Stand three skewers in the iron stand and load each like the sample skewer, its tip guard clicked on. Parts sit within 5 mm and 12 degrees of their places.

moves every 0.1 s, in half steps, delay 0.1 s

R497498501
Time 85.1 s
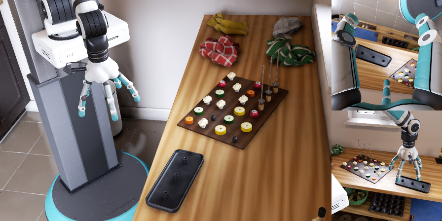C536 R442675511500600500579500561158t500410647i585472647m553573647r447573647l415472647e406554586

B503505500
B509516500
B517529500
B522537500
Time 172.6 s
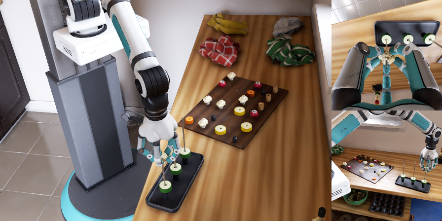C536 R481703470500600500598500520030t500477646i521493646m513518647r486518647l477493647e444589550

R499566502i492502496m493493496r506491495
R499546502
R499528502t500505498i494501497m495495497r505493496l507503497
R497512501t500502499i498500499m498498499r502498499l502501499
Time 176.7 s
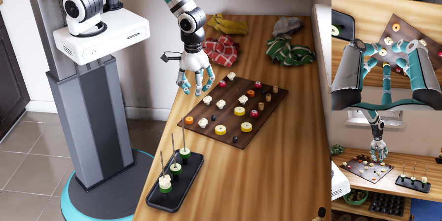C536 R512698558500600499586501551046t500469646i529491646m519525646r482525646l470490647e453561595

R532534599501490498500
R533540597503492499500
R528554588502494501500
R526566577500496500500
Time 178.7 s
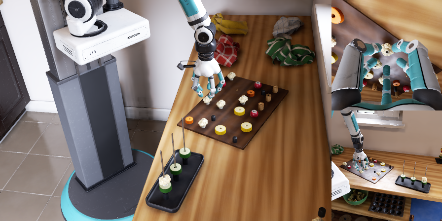C536 R523726590500600500582500558046t500469646i529491646m519525646r482525646l470490647e474575602

R496528500
R497534501t500502500i499500500m499499500r501499500l502501500
R497530501t500505500i496501500m497497500r503496500l505502500
R497520501
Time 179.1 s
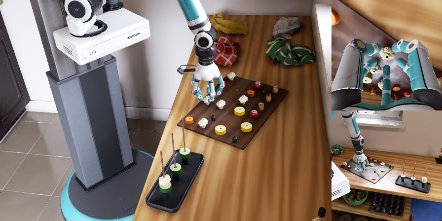C536 R523732590500600500581500558045t500470646i529491646m518525646r482525646l471491647e478579601

Rt500505500i495501500m497496500r503496500l505502500
Rt500505500i495502500m497496500r503496500l505502500
Rt500505500i495502500m497496500r503496500l505502500
Rt500505500i498501500m497496500r503496500l506502500
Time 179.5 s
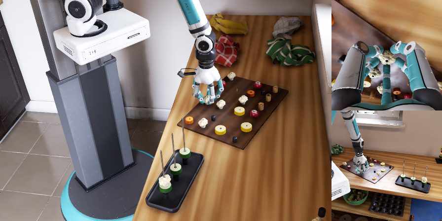C536 R523734590500600500581500558034t500476647i524492647m515521647r485520647l476493647e478580601

Rt500501500m500499500r501499499l503500499
Rt500503498i493502497m497495497r504495497l507502496
Rt500507496i488504494m494491494r506491494l511503493
R497488501t500506497i490503495m494493496r505492496l509503495
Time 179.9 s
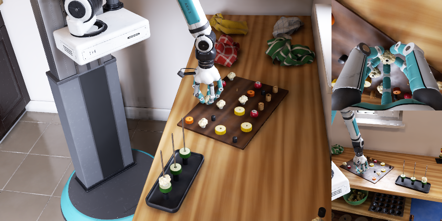C536 R523734590500600500581500558031t500478647i523493647m514519647r486519647l478493647e478580601

R496472499
R492448486
R488430471t500506497m495493496
R481428445500498500500i491503496r506493496l509503496
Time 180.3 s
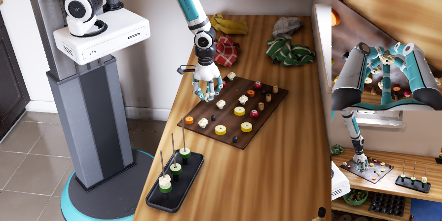C536 R522726588500600500581500558030t500478646i522493646m514519646r486519646l478493646e472573601

R471436422500496500500
R467444408500494500500t500506497i490503495m494492495l510503495
R466448405499494502500t500507497i489503495m494491495r507491495l511503495
R464450404499492502500t500508496i488504494l512503494
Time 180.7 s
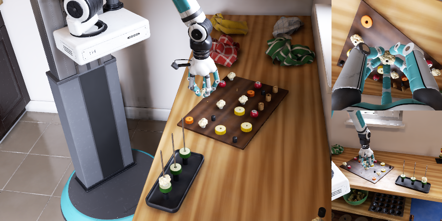C536 R516712568500600500579500561029t500479646i522493646m514519646r486519646l478493646e461567594

R464450404500492500500m493491495
R464452404500494500500
R464452404499494502500
R466450405497494501500
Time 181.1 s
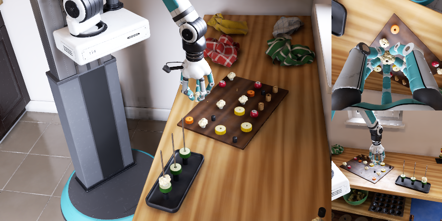C536 R510703550500600501576499565029t500479646i522493646m514519646r486518646l479493646e453564588

R466450405498494499500
R464452406500494500500
R464452404499492502500
R464452404499492502500
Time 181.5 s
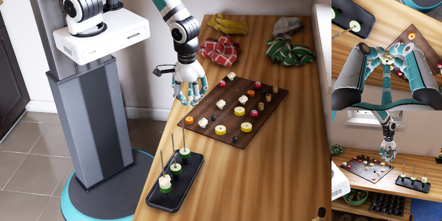C536 R503693529500600501573499569029t500479646i522493646m514519646r486518646l479493646e447563582

R466450405500494500500
R466450405498494499500
R464452404498494499500
R464458406500494500500
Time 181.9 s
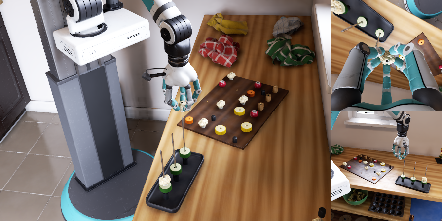C536 R496682508500600500569500572029t500479646i522493646m513519646r486518646l479493646e443565576

R467468410
R473494427
R480520447
R488530471
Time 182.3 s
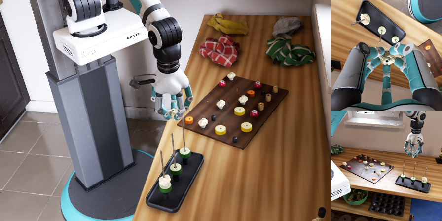C536 R490679491500600501567499574029t500479646i522493646m513519646r486518646l479493646e443571567

R494526489
R497514501
hold
hold
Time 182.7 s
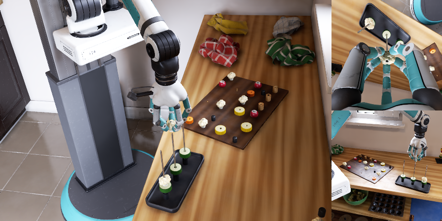C536 R489683488500600501567500574029t500479646i522493646m513519646r486518646l479493646e443572565

hold
hold
hold
R498508499t500507497i489503495m494491495r507492495l511503495
R496516499
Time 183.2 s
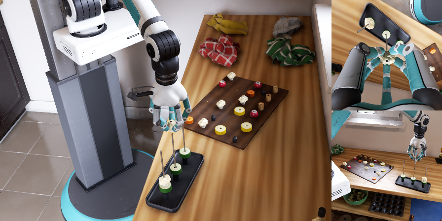C536 R489684488500600501567500574029t500479646i522493646m514519646r486518646l479493646e444573565

R496522499t500506497i490503496m495492496r506493496l510503496
R497526501i491503496l509503496
R497540503
R497556501l509502496
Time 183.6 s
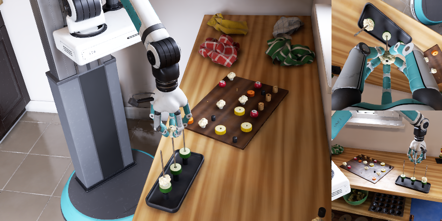C536 R489691488500600501567500574029t500479646i522493647m514519646r487518646l478494647e445575563

R497570501
R497578501
R497576501498500499500
R499566502t500506497m495493496r505494496
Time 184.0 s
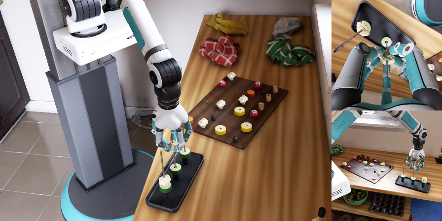C536 R489707488500600501567500574029t500478646i522493647m514519646r487518646l478493647e448582557

R499546502
R497528501t500504498i493502497m496495497r504495497l507502497
R497514501t500501499i498501499m499498499r501498499l502501499
R497504501t500499500i501500500m501500500r500500501l499500500
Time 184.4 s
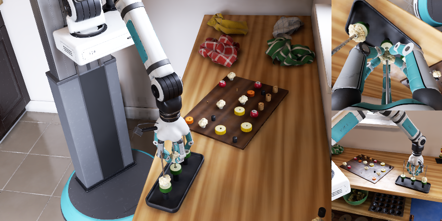C536 R489715488500600500567500574030t500478646i522493647m514519646r486519646l478493647e449586555

Rr500501500
Rt500499500i501500500m500501500r500501500l499500500
Rm500501500
Rt500497500i502499500m502503500r498502500l497499500
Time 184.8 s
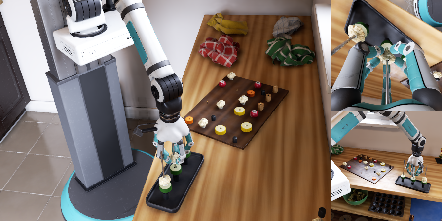C536 R489715488500600500567500574033t500476646i524492647m515520646r485520647l476493647e449586555

Rt500494500i506498500m504505500r496505500l494498500
Rt500494500i505498500m503504500r497504500
R497494501t500495500r498503500l496498500
R497484501
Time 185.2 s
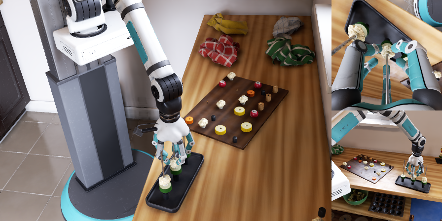C536 R489715488500600500567500574044t500470646i529490647m518524646r482524647l471491647e449586555

R497468501
R497442501
R497418501
R500400500500504500500
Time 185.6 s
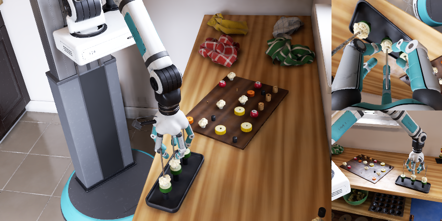C536 R489703488500600500567500574045t500469646i529490647m518525646r482524647l471491647e447580559

R499394502500508500500
R502396507500510500500
R505408519502510501500
R513434537502510501500
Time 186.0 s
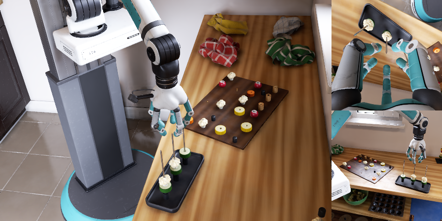C536 R490682490500600500572500569045t500469646i529490647m518525646r482524647l471491647e443571567

R522466558500510500500
R531502579500512500500
R536526589500514500500
R537542592502514501500
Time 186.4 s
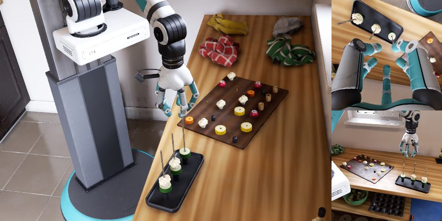C536 R496680505500600500578501562045t500469646i529490647m518525646r482524647l471491647e444565575

R535548591502514501500
R533550590501514498500
R534550589501514498500
R534550589501514498500
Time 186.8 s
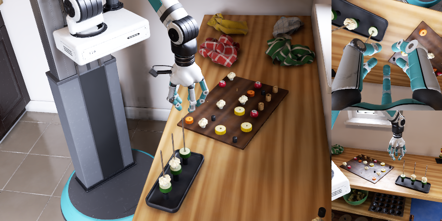C536 R504691525500600500584500554045t500469646i529490647m518525646r482524647l471491647e449565581

R534552589500514500500
R533556586500514500500
R531564581501512498500
R526572570501512498500
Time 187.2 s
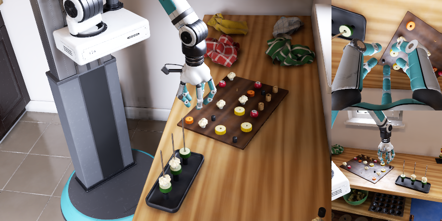C536 R512704543500600500589501545045t500469646i529490647m518525646r482524647l471491647e456567585

R522580558501510498500
R516580541
R507572526
R501552513
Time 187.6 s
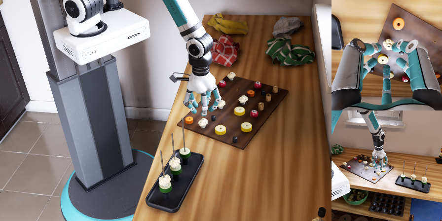C536 R516722553500600500591500541045t500469646i529490647m518525646r482524647l471491647e466575584

R499530504
R497510501500500500500
hold
hold
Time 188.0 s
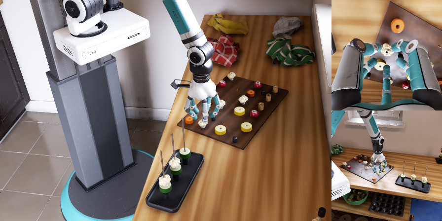C536 R516726554500600500591500541045t500469646i529490647m518525646r482524647l471491647e468578583

R496506499
R496514499500502500500
R498528499
R498536499t500501500i498501499m499499500r501499500l502501499
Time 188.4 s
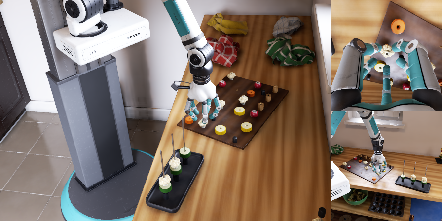C536 R516729553500600500592500540045t500469646i529490647m518525646r482524647l471491647e470580582

R497530501501500498500t500504500i494502499m497497500r503496500l505502499
R497518501i495502500l505502500
R496508500t500504500i496502500m497497500r503496500l504501500
Rt500504500i496502500m497496500r503496500l504501500
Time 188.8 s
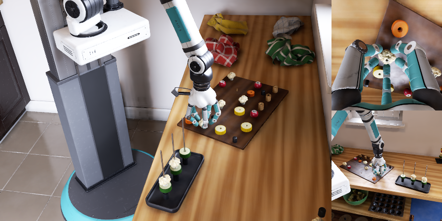C536 R516734553500600500592500540037t500473646i524492647m516522646r485521647l475492647e472583580

Rt500504500i495502500r503496500l505501500
Rt500504500i498501500m501500500r502498500l501500500
Ri500500499m501500500r500500499
Rt500502499i494502497m496495498r504495497l505502497
R498496499t500505497i489503495m493491496r507491495l510504495
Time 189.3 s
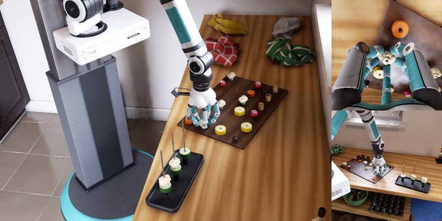C536 R516734553500600500592500540033t500477647i523493647m515521647r486520647l476492647e472583580

R498488499t500507496i486504494m491489494r509488493l513505494
R498474499
R495452496m493491495
R491430490
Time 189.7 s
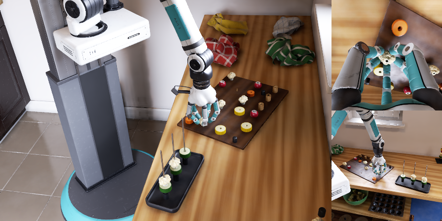C536 R516729553500600500592500540030t500477646i521493646m514519646r487518646l478493646e470580581

R485416473r507489494l510504495
R481414456
R474420440
R471426431
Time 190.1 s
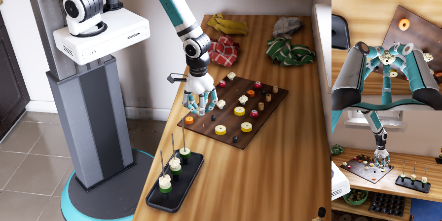C536 R512711544501600500592499540030t500477646i521493646m514519646r487518646l479493646e459570583

R467432425
R465436424
R466438422
R466436422
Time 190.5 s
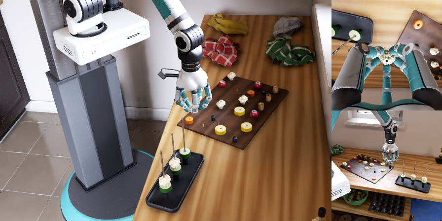C536 R506697527501600500592499540030t500477646i521493646m514519646r487518646l479493646e451566580

R466438422
R467440425
R472448435
R477460448
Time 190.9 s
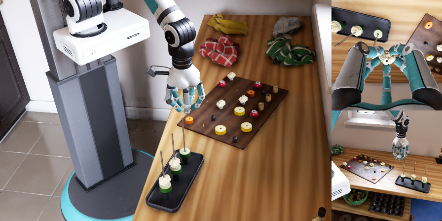C536 R499684510501600501592499540030t500477646i521493646m514519646r487518646l479493646e446565577

R483482467
R489500483
R494504493
hold
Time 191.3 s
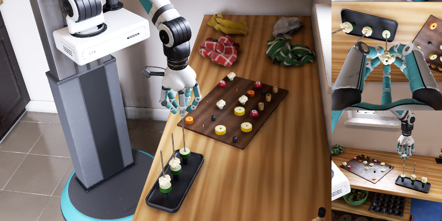C536 R498683506500600500592500540030t500477646i521493646m514519646r487518646l479493646e445566575

hold
hold
hold
R499506502
R499516502i489503495m493493495r506490495l509504496
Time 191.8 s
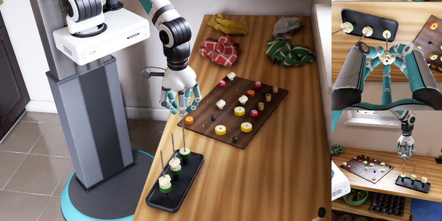C536 R498684506500600500592500540030t500477646i521493646m514519646r487518646l478493646e445566575

R497522501t500506497i490503495r506491495l508503496
R497526501m494493496r505491496
R498540499
R497554501t500505498i491502496r506492496
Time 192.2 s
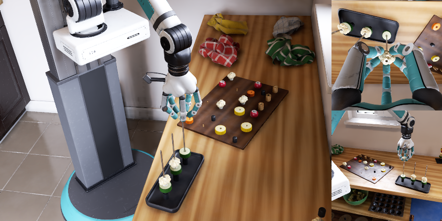C536 R498691506500600500592500540030t500477646i521493646m513519646r486518647l478492646e447569572

R497570501
R497578501m495494497l508504497
R497576501
R497566501
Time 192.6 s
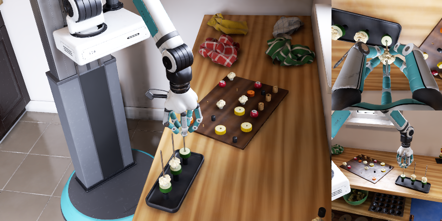C536 R498707506500600501592500540030t500477646i521493646m514519646r486518647l478492647e451576566

R497548501
R497528501t500504498i493501497m496495497r504494497l506503497
R497512501t500501499i498500499m499498499r501498499l502501499
Rt500499500i501500500m500501500r500501500l499500500
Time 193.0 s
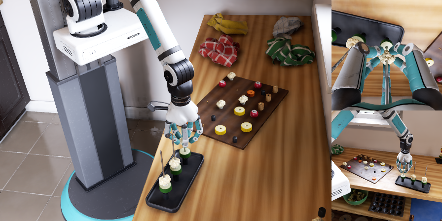C536 R498715506500600500592500540031t500477646i522493646m514519646r486518647l478492647e454580564

R496500500m500501500
Rt500499500i501500500m500501500r499501500l499500500
Rt500499500m500501500
Rt500497500i503499500m502502500r498502500l497499500
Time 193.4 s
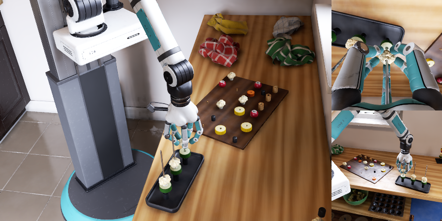C536 R498715506500600500592500540034t500475646i523493647m515520647r485520647l476492647e454580563

Rt500495501i506498500m503505500r496505500l494498500
Rm503504500r497505500
Rt500496500l496499500
Rt500498500
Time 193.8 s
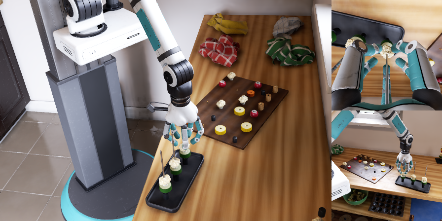C536 R498715506500600500592500540044t500470647i528491647m517524647r482524647l471490647e454580563

R498494499
R498482499
R497462501
R497436501
